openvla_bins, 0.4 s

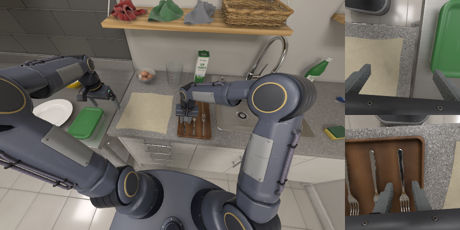R 73 34 711, 0 59 81, -100 -5 4, 32. L -330 -46 629, 0 59 81, -99 -11 8, 110. Base. Head 11 54. Camera 636, 0 -59 -81

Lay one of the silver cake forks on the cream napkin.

128 137 140 127 128 130 63 128 128 128 128 128 128 255 128 128 128 128 128
